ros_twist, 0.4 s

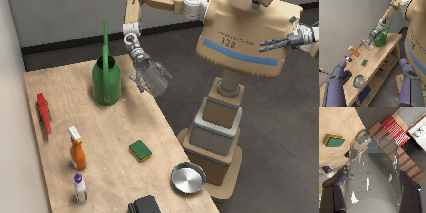R 400 -318 1144, 64 73 -25, -42 60 68, 103, tips 0 -62 147, 0 57 147. L 261 82 1381, 19 -87 -47, -93 0 -37, 126, tips 0 75 146, 0 -74 147. Camera 1405 28 2075, -67 -20 -71, -37 93 9

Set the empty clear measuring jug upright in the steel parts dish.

right_twist: {linear: {x: 0.177, y: 0.195, z: -0.059}, angular: {x: -0.48, y: -0.17, z: -0.10}}
right_gripper: {position: 0.088}
right_thumb: {thumb_x: 0.000, thumb_y: 0.000, thumb_z: 0.000}
right_index: {index_x: 0.000, index_y: 0.000, index_z: 0.000}
left_twist: {linear: {x: 0.001, y: 0.001, z: 0.000}, angular: {x: 0.00, y: 0.00, z: 0.00}}
left_gripper: {position: 0.126}
left_thumb: {thumb_x: 0.000, thumb_y: 0.000, thumb_z: 0.000}
left_index: {index_x: 0.000, index_y: 0.000, index_z: 0.000}
